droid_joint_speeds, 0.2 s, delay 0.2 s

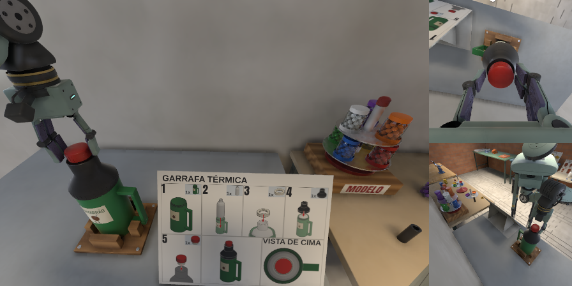R joints -63 114 62 92 63 115 156, 661 84 325, 0 0 -100, 30 95 0, 59. Torso joints 607. Base. Camera 233 -41 572, 71 -38 -59, -47 -88 0

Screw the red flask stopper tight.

[-0.15, 0.29, 0.24, 0.01, -0.24, -0.27, -1.84, 0.51, 0.001, 0.000, 0.000, 0.00]
